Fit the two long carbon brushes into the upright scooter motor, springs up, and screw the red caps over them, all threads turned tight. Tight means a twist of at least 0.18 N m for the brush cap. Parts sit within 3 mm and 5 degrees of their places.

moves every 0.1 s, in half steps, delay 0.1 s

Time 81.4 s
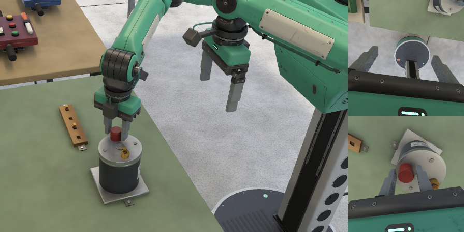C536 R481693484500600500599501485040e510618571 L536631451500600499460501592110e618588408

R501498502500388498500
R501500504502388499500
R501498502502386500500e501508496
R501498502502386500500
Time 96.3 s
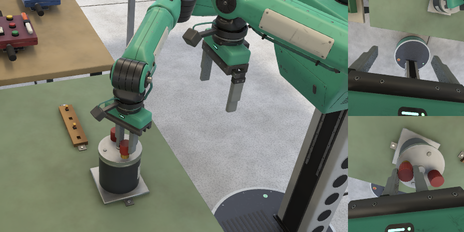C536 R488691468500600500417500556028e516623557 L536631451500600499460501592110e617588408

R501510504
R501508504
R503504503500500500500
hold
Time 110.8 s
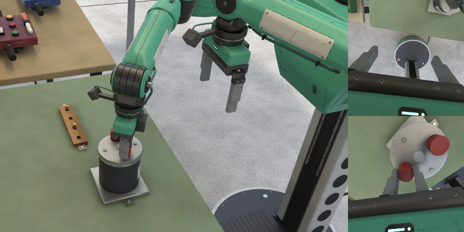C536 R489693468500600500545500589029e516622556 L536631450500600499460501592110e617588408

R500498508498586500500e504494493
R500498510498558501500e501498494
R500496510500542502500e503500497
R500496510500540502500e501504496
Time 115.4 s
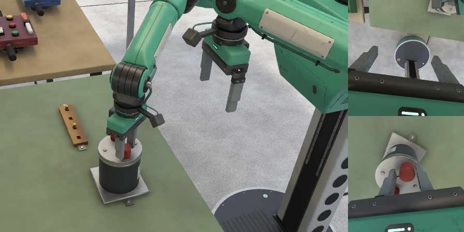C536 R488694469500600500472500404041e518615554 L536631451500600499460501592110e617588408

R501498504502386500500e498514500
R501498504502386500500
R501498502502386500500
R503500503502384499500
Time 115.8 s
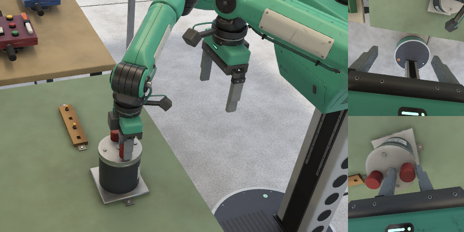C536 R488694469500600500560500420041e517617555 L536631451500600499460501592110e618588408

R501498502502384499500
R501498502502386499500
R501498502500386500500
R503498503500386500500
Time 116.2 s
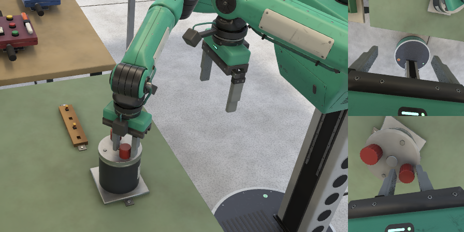C536 R488694469500600500598500480041e517620556 L536631451500600499460501592110e617588408

R503498505502386500500e500508498
R501498504502386499500
R501496502502384499500
R501498502502384499500
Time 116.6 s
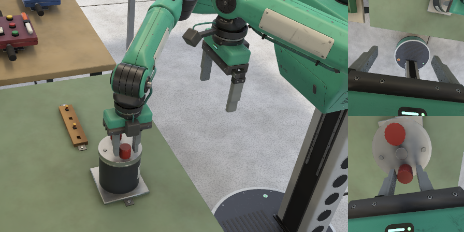C536 R488693469500600500581500558041e516621556 L536631451500600499460501592110e618588408

R501500502502386500500
R501498504502394500500
R503498505500432500500
R501498502500472500500
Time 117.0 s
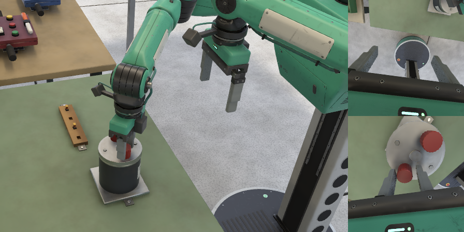C536 R488694469500600500525500597041e515623557 L536631451500600499460501592110e617588408

R501498502
hold
R501498502500502500460
hold
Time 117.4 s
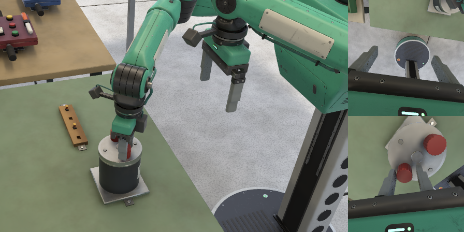C536 R488694469500600500523500597040e516623557 L536631451500600499460501592110e618588408

R501498502500508500500
R502496507498542500500
R502496507498580500500
R502496507498602500500
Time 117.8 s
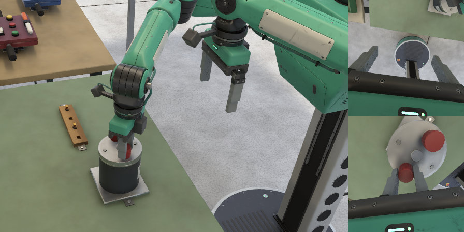C536 R488694468500600500549500587029e516623556 L536631451500600499460501592110e618588408

R502496507498606501500e505490495
R502496507498606501500
R502496509498608501500
R502496509498608501500
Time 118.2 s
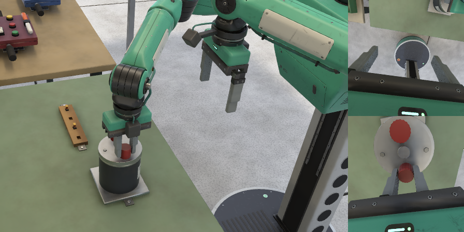C536 R488694468501600501595499530029e517621555 L536631450500600499460501592110e618588408

R502496509497608503500
R502496509497606503500
R502496509497606503500
R502496509500608502500
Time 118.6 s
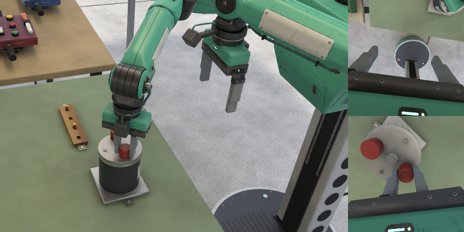C536 R488694468501600499585499448029e517619556 L536631451500600499460501592110e618588408

R502496509500608502500e509488488
R502496509500608502500
R502496509500606502500
R502496509500606502500
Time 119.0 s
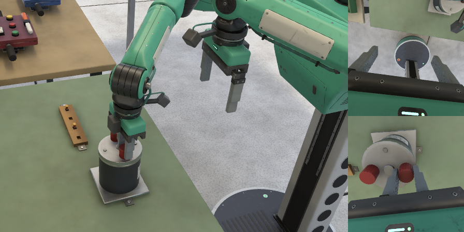C536 R488694468500600500535500406029e518616555 L536631451500600499460501592110e618588408

R502496509498608501500
R502496509498608501500
R502496509498604500500
R502496509498592500500
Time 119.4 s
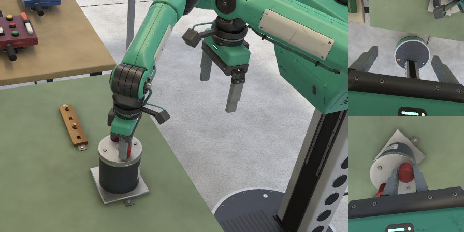C536 R488694468500600500462500408029e519614554 L536631451500600499460501592110e617588408

R502496507498580501500
R502496507498572501500
R502494507498568501500
R502494507498566501500
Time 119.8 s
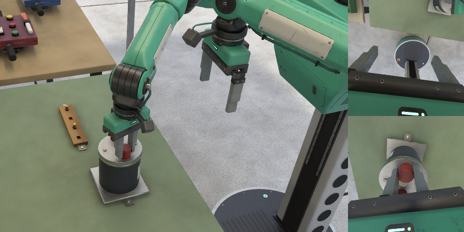C536 R488694468500600500417500444029e520613553 L536631451500600499460501592110e617588408

R502496507498562501500
R503496505498556501500e508492492
R503496503498550501500
R503496503498534501500
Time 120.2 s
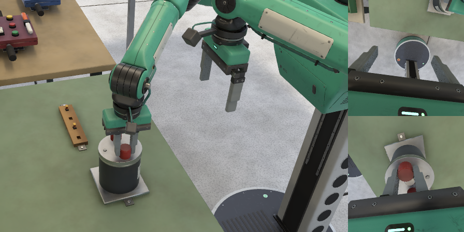C536 R488694469501600501404501474029e521611552 L536631451500600499460501592110e617588408

hold
hold
hold
R501496502498504501540
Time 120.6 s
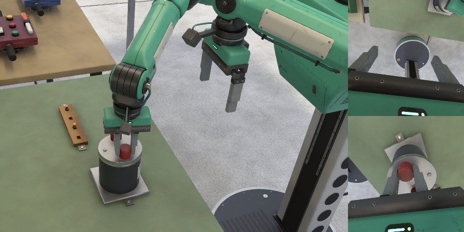C536 R488694469501600501402501479028e521611552 L536631451500600499460501592110e618588408

R501496502498504501540
R501496502498504501540
R501494504
R501482504500500500500
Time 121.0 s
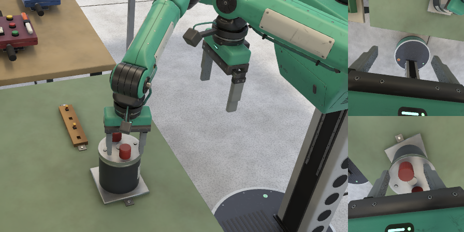C536 R489694469500600500402500481070e521610552 L536631451500600499460501592110e618588408

R501464502
R503440503
R509424506
R521418515
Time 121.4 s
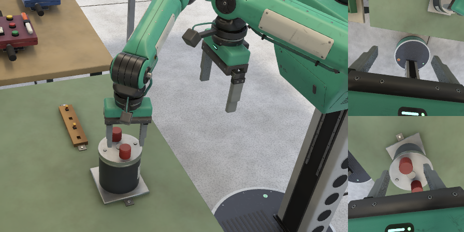C536 R489683469500600500402500481070e522604554 L536631451500600499460501592110e617588408

R536420523
R548434530
R552450531
R545466525
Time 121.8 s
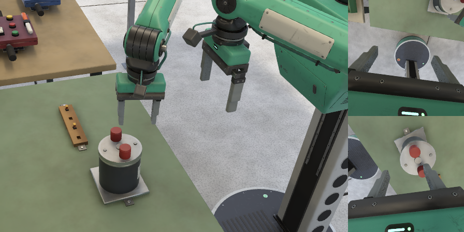C536 R497669474500600500402500481070e522592562 L536631451500600499460501592110e617588408

R532478520
R516490512
R505496505
hold
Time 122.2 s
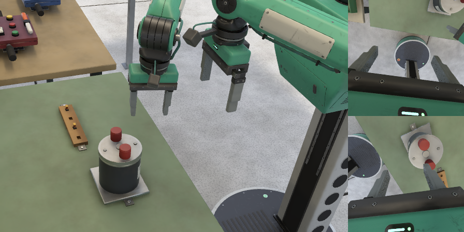C536 R502666476500600500402500481070e523588564 L536631451500600499460501592110e617588408

hold
hold
hold
hold
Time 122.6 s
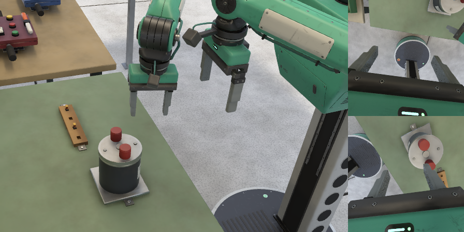C536 R502666476500600500402500481070e523588564 L536631451500600499460501592110e617588408

hold
hold
hold
hold
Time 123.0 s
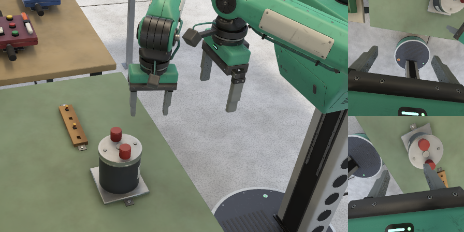C536 R502666476500600500402500481070e523588564 L536631451500600499460501592110e617588408

done
